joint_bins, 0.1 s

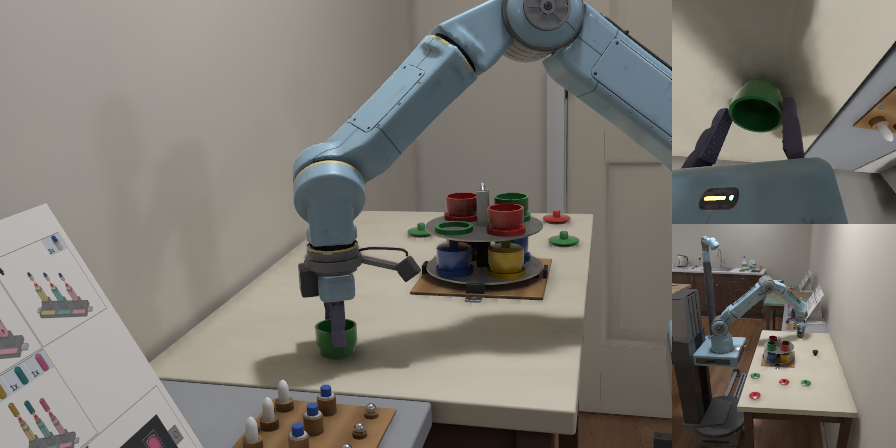R joints -9 44 19 90 -33 58 -6, 588 208 895, 0 -1 -100, -42 91 0, 62. Torso joints 488. Base. Camera 265 1160 1287, 31 -92 -24, -95 -30 -6

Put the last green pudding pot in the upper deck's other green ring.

128 128 128 128 128 128 128 77 128 128 128 128
